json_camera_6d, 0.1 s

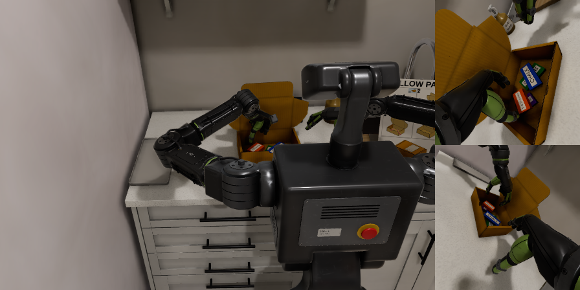R 380 -37 1289, -17 72 67, -79 -51 35, 96, tips 15 -12 123, 21 106 124, 4 106 125, -13 107 122, -28 104 102. L 153 -36 1355, -10 75 65, -63 46 -63, 67, tips 15 -5 124, 24 -88 125, 7 -87 125, -10 -40 66, -22 -39 59. Base. Camera 1744, -4 -82 -56
{"right": {"position": [0.380, -0.037, 1.289], "rotation": [-0.588, 0.470, -0.658, -0.790, -0.506, 0.346], "gripper": 0.096, "thumb": [0.015, -0.012, 0.123], "index": [0.021, 0.106, 0.124], "middle": [0.004, 0.106, 0.125], "ring": [-0.013, 0.107, 0.122], "little": [-0.028, 0.104, 0.102]}, "left": {"position": [0.153, -0.036, 1.355], "rotation": [0.771, 0.472, -0.427, -0.629, 0.458, -0.628], "gripper": 0.067, "thumb": [0.015, -0.005, 0.124], "index": [0.024, -0.088, 0.125], "middle": [0.007, -0.087, 0.125], "ring": [-0.010, -0.040, 0.066], "little": [-0.022, -0.039, 0.059]}, "base": [0.000, 0.000, 0.000]}

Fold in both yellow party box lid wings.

{"right": {"position": [0.380, -0.037, 1.289], "rotation": [-0.588, 0.470, -0.658, -0.791, -0.505, 0.346], "gripper": 0.096, "thumb": [0.015, -0.012, 0.123], "index": [0.021, 0.105, 0.124], "middle": [0.004, 0.107, 0.125], "ring": [-0.013, 0.107, 0.122], "little": [-0.028, 0.105, 0.102]}, "left": {"position": [0.151, -0.037, 1.354], "rotation": [0.764, 0.471, -0.441, -0.639, 0.457, -0.619], "gripper": 0.067, "thumb": [0.015, -0.006, 0.124], "index": [0.024, -0.088, 0.125], "middle": [0.006, -0.087, 0.125], "ring": [-0.010, -0.040, 0.066], "little": [-0.021, -0.040, 0.059]}, "base": [0.000, 0.000, 0.000]}
